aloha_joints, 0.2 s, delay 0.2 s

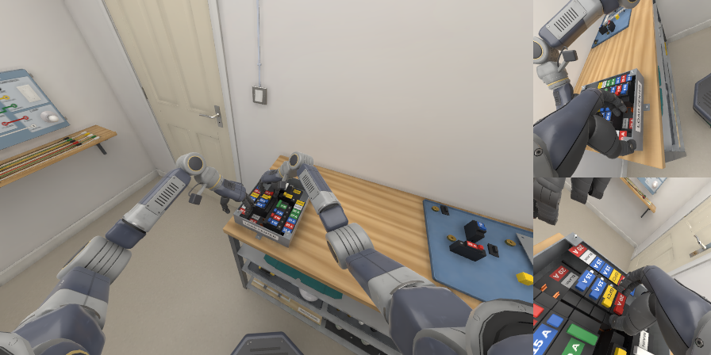R joints 1 55 -22 42 47 -70 -52, 652 -42 78, 1 1 -100, 49 87 2, 40, tips 15 17 124, 24 72 125, 6 71 125, -10 43 56, -22 42 51. L joints 31 60 -64 73 84 -83 -58, 517 83 138, 0 0 -100, 2 100 0, 53, tips 15 -13 125, 24 -80 126, 7 -81 126, -9 -40 66, -21 -39 59. Torso joints 656. Base. Head -3 43. Camera 118 -4 673, 73 -4 -68, -5 -100 0
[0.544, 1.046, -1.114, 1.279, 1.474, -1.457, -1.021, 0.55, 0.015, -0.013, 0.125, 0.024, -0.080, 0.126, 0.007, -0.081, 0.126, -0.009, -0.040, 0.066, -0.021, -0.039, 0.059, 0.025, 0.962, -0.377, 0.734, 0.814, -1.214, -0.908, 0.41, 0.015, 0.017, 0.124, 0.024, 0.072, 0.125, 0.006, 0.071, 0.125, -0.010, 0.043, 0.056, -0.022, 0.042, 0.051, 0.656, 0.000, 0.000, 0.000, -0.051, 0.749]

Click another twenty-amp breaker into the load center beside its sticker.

[0.444, 1.147, -1.057, 0.970, 1.487, -1.376, -1.057, 0.55, 0.015, -0.012, 0.125, 0.024, -0.080, 0.126, 0.007, -0.081, 0.125, -0.010, -0.040, 0.065, -0.021, -0.039, 0.059, 0.025, 0.961, -0.376, 0.736, 0.815, -1.215, -0.909, 0.51, 0.015, 0.010, 0.124, 0.024, 0.078, 0.126, 0.006, 0.078, 0.126, -0.010, 0.043, 0.056, -0.022, 0.042, 0.051, 0.656, 0.000, 0.000, 0.000, -0.051, 0.749]
